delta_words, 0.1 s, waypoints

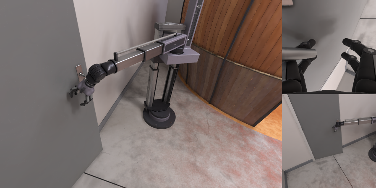R -349 571 645, -58 81 4, 77 57 -30, 59, tips 18 -37 147, 18 38 147, -18 38 147, -18 -38 147. Camera 1484, 4 62 78, 100 -7 0

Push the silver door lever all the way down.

R right 24 up 1 near 14 tipnear 1 ccw 1 close 2t500503500i500500500m500500500r500500500
